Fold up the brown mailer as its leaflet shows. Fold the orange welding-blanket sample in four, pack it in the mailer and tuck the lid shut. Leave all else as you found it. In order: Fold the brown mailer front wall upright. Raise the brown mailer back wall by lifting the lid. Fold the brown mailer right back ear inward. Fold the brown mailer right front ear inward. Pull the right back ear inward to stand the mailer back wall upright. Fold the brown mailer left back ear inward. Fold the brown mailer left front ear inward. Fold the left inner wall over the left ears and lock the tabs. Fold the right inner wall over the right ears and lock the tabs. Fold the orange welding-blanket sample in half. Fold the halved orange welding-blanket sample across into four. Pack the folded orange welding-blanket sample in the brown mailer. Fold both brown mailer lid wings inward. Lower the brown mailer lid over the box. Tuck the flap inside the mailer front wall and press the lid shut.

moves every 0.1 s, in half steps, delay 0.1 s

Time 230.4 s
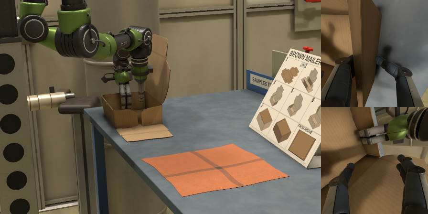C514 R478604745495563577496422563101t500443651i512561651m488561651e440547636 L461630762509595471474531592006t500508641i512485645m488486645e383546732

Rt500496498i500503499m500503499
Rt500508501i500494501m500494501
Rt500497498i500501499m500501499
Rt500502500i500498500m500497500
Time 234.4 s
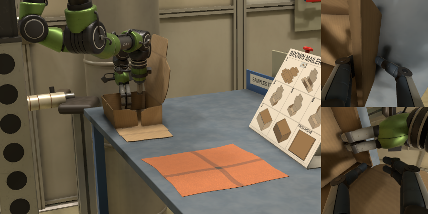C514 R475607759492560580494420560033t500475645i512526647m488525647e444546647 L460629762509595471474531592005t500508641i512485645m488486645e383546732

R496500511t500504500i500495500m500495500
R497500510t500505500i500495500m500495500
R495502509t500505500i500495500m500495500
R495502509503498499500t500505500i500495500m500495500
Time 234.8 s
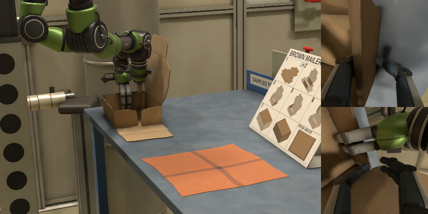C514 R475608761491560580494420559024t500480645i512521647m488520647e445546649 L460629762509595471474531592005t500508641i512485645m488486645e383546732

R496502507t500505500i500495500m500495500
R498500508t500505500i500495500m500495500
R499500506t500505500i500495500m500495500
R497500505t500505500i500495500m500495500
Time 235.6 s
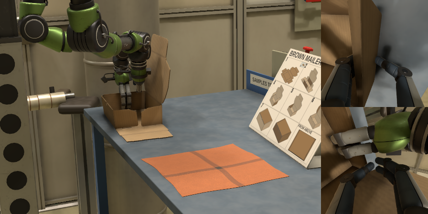C514 R474608764491559580493419558000t500492645i512509647m488508647e446546651 L460630762509595471474531592005t500508641i512485645m488486645e383546732

R498500499t500509496i500493497m500493497
Rt500517491i500487493m500486493
Rt500524486i500481491m500480490 Lt500490496m500519490
Rt500517491i500487494m500486493
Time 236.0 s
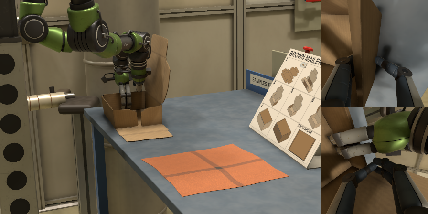C514 R474608765491559580493419558000t500497644i512504645m488504646e446546651 L460629762509595471474531592005t500508641i512485645m488486645e383546732

Rt500509495i500492497m500491496
Rt500502499i500498499m500497499
R499502497t500498501i500501501m500501501
R499504497i500501500m500501500
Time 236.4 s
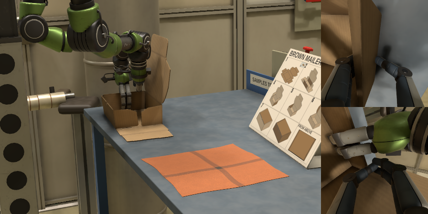C514 R474608765491559580493419558000t500498643i512503646m488503646e446546651 L460630762509595471474531592005t500508641i512486645m488486645e383546732

R499506497t500499500
R498506499
R498506499
R498506499
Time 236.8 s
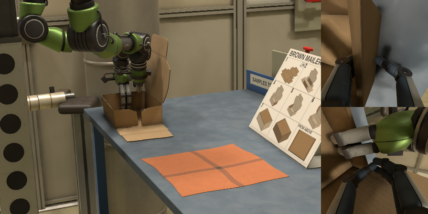C514 R474609765491559580493419558000t500496644i512505646m488504646e446546652 L460630762509595471474531592005t500508641i512486645m488486645e383546732

R499506497
R499506497m500499500
R499506497
R498508499
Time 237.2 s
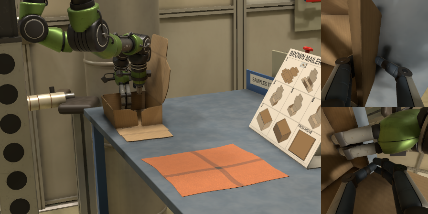C514 R474611765491559580493419558000t500496644i512505646m488504646e446545652 L460630762509595471474531592005t500508641i512486645m488486645e383546732

R498508499
R498508499
R499510497t500507496i500492497m500492496
R499510497t500515491i500485493m500485492
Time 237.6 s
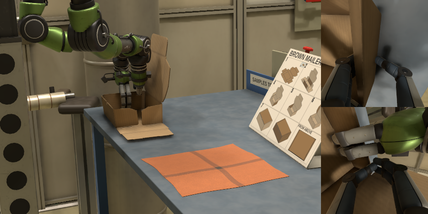C514 R474612765491559581493419558000t500498643i512506646m488505647e446545652 L460630762509595471474531592005t500508641i512486645m488486645e383546732

R499512497t500518487i500482490m500481489
R498510499t500516489m500483490
R498510499
R499510497t500514491i500485492m500484491
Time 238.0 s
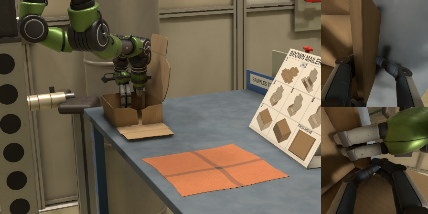C514 R474613765491558581493419558000t500503640i512502644m488503645e446545652 L460630762509595471474531592005t500508641i512486645m488486645e383546732

R499512497
R499514497t500514492m500483491
R499514497
Ri500484492m500482491
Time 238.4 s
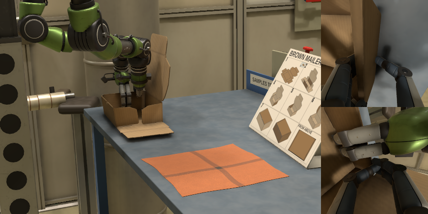C514 R474614765491558581493419558000t500504639i512503644m488504645e446545653 L460629762509595471474531592005t500509641i512486645m488486645e384546732

Rm500481491
Lt500489496m500517491
R500500500500500500500 L500500500
R499500497
Rt500513492
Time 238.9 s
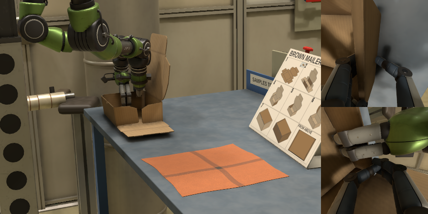C514 R474614765491558581493419557000t500505639i512503645m488504645e446545652 L460630762509595471474531592005t500509641i512486645m488486645e384546732

hold
R498502499
hold
R498502499497500501500
R499504497
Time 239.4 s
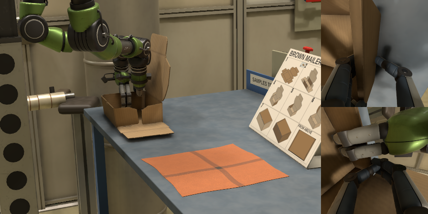C514 R474613765491558581493418557000t500504640i512502645m488503645e446545652 L461630762509595471474531592005t500508641i512486645m488486645e384546732

hold
R497506496
hold
R497508496
hold
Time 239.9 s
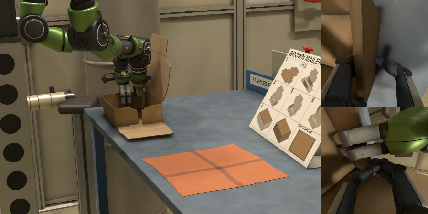C514 R474613765491558581493419558000t500504640i512502645m488503645e446545653 L461630762509595471474531592005t500508641i512486645m488486645e384546732

R498510495
hold
hold
R497512496
hold
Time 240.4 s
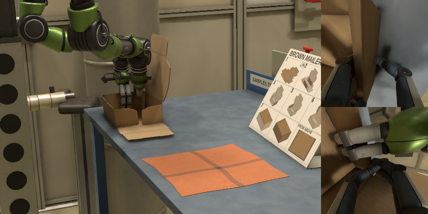C514 R474613764491558581493419558000t500504640i512502645m488503645e446545652 L461630762509595471474531592005t500508641i512486645m488486645e384546732

R497512496
R498514495
hold
R498516495
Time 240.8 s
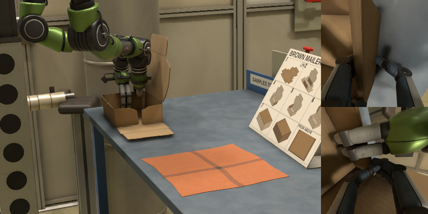C514 R474614764491558581492418557000t500505640i512503645m488503645e446545652 L461630762509595471474531592005t500508641i512486645m488486645e384546732

hold
hold
R498518495
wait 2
R498518495
hold
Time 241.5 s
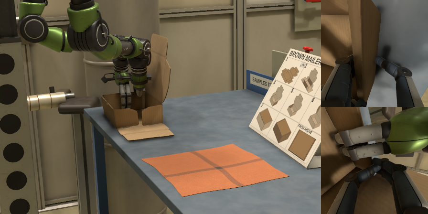C514 R474614764491558581492418557000t500506640i512503645m488504646e446545652 L461630762509595471474530592005t500508641i512486645m488486645e384546732

hold
R498510499
R498502499
R498496499
R499492497
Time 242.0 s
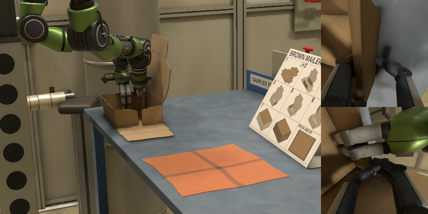C514 R474614764491558581493418557000t500505640i512503645m488504646e446545652 L461630762509595471474530592005t500508641i512486645m488486645e384546732

R499490493
R500492491t500514491
R501494489
R501498489t500513491i500485492m500484491
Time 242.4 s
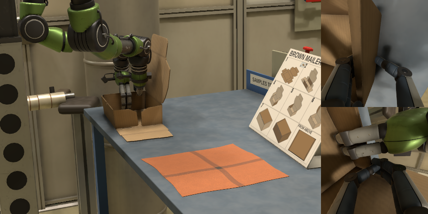C514 R475612764491559580493419558000t500504640i512502645m488502645e446546651 L461630762509595471474531592005t500508641i512486645m488486645e384546732

Rt500513492i500486493m500485492
Rm500484492
Rt500513491i500485492
Rt500508496i500490495m500489495
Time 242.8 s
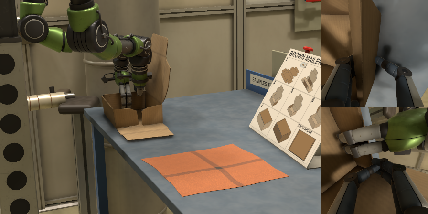C514 R475612762491559580493419558000t500504641i512502645m488502645e446546651 L461630762509595471474531592005t500508641i512486645m488486645e384546732

Rt500502499i500496498m500494497
Rt500497501i500499500m500499499
Rt500493503i500503502m500502501
Rt500494502i500502501
R498500499
R498502499
R498504499t500495502i500502500
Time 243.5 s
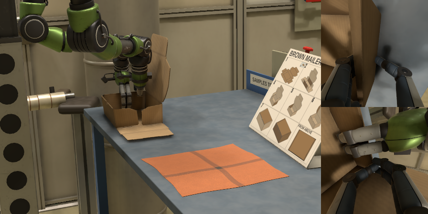C514 R475612763491559580493419558000t500500641i512504646m488504646e446546651 L461630762509595471474531592005t500508641i512486645m488486645e384546732

R499504497m500501500
R499504497
R499504497t500495502
R498506499i500502501m500501500
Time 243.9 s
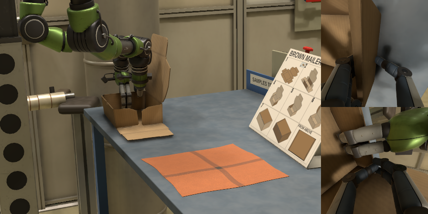C514 R475613762491559580493419558000t500500641i512504646m488504646e446546651 L461630762509595471474531592005t500508641i512486645m488486645e384546732

R498506499i500502501m500501500
R498508499t500494502i500502501
Rt500497501i500499499m500498499
R499510497
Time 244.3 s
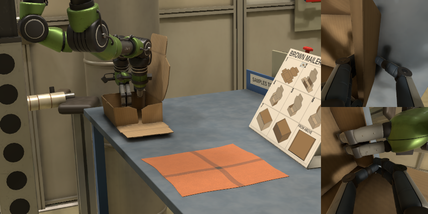C514 R475613763491558581493419558000t500500641i512506647m488505647e446546651 L461630762509595471474531592005t500508641i512486645m488487645e384546732

R499510497t500499502i500497499m500496499
hold
R499512497i500496499m500495498
R499514497m500494498
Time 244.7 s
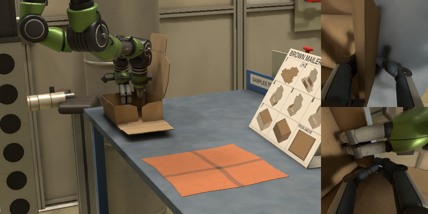C514 R475614763491558581493419558000t500501641i512507647m488507647e446546651 L461630762509595471474531592005t500508642i512486645m488487645e384546732

R499514497t500498502i500495498
R499516497t500498502 Lt500488495m500516492
R499518497t500499502i500494498m500492497
hold
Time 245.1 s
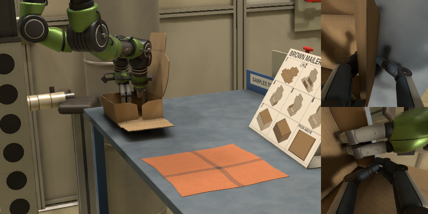C514 R475614763490558581493418557000t500502641i512508647m488509648e446546651 L461629762509595471474531592005t500508642i512486645m488487645e384546732

R500518496
R500520496
hold
R500522496
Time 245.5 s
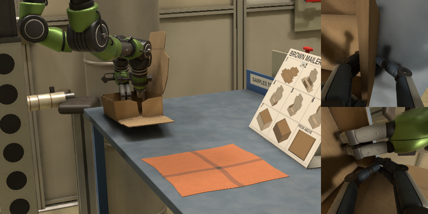C514 R475614763490557582493418557000t500503642i512510648m488511649e446546651 L461629762509595471474531592005t500509642i512487645m488487644e384546732

R501522494i500491497
hold
Rt500500499i500489496m500486495
Rt500501499i500488496m500485494 Lt500487494i500515493m500515494
